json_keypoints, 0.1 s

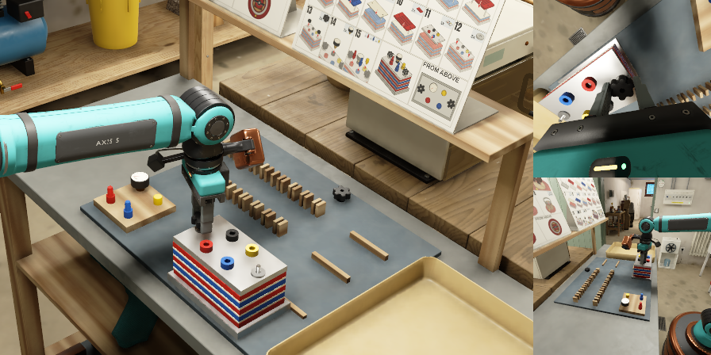R 554 -103 144, 0 1 -100, 39 92 1, 38. Base. Camera -331 -1087 1146, 60 56 -56, 71 -71 5
{"arm": {"points": [554.2, -104.0, 264.1, 542.5, -129.8, 143.9, 565.4, -76.2, 144.3]}, "base": [0.0, 0.0, 0.000]}

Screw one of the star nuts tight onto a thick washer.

{"arm": {"points": [554.1, -103.5, 264.0, 533.0, -117.1, 144.1, 575.1, -90.4, 144.0]}, "base": [0.1, 0.1, 0.000]}
